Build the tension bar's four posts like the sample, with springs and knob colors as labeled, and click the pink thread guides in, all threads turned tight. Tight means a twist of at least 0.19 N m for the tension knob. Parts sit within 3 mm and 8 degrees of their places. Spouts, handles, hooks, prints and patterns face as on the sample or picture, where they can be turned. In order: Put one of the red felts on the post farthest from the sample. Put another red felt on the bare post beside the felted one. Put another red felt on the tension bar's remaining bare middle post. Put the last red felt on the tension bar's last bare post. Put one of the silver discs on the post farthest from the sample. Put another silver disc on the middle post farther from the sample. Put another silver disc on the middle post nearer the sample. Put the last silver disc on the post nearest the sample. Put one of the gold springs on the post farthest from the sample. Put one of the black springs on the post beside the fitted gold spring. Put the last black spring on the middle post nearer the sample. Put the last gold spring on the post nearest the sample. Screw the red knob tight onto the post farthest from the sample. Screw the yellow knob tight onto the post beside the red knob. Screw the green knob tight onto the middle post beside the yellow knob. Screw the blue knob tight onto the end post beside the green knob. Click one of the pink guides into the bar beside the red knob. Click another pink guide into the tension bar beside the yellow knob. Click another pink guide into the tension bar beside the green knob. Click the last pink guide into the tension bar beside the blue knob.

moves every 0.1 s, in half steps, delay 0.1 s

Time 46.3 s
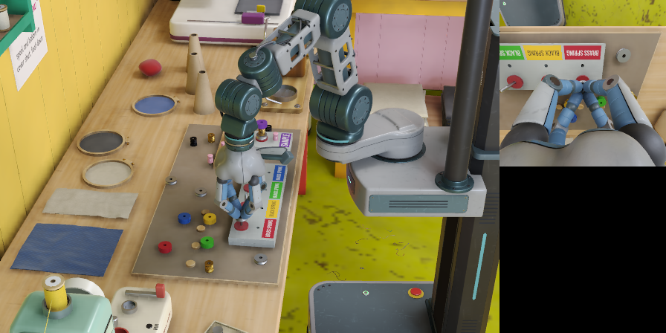C532 R494755610500600500420500439008t500486656i514500656m500513656r487500656e538665662

R500510500
R500512500
R500510500
R500510500
R500510500
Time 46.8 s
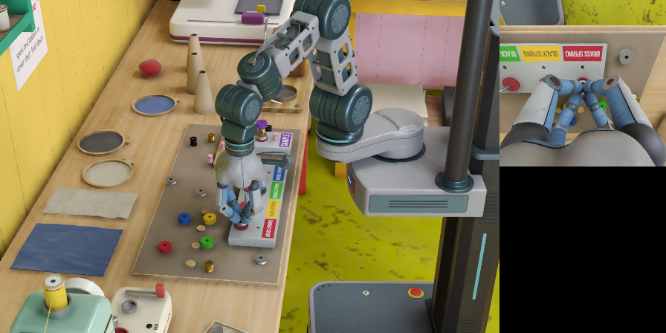C532 R494757610500600500420500439008t500486656i514500656m500513656r487500656e537666661

hold
hold
hold
Rt500510494i482500489m500482489r518500489
R500500500502502501500t500504498i491500495m500492495r508500495
Rt500496501i502500500m500503500r497500500
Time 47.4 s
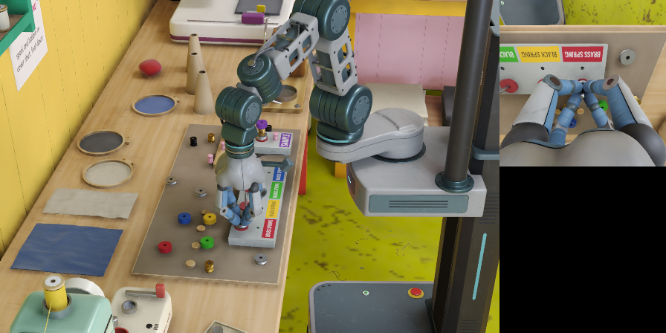C532 R493758610500600500420500440008t500486655i514500656m500513656r487500656e537666661

R500494500500498500500t500493502i507500502m500507502r493500502
R499472502t500493502i508500502m500509502r492500502
R503448497t500492502i510500502m500510502r490500502
R513440471t500495500
R526446443i504500500r496500500
